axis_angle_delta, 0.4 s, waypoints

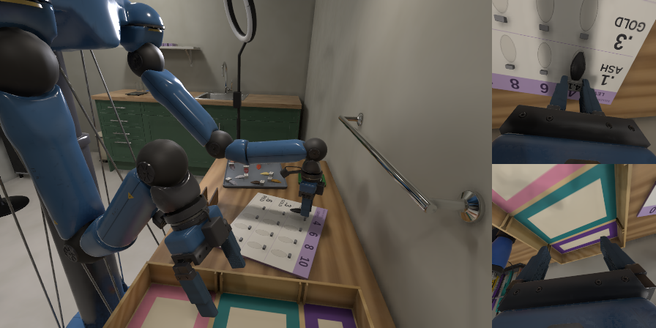R 462 -316 189, 44 -12 -89, 25 97 0, 94. L 646 142 55, 0 0 -100, 29 96 0, 25. Base. Camera 539 -617 540, -13 91 -39, 99 15 2

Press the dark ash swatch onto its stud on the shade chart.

right position: 0.0 0.0 0.0
left position: 0.1 0.2 -1.6; rotation: 0.11 -0.44 0.89 1.0; gripper: 1.2
base: 0.0 0.0 0.0
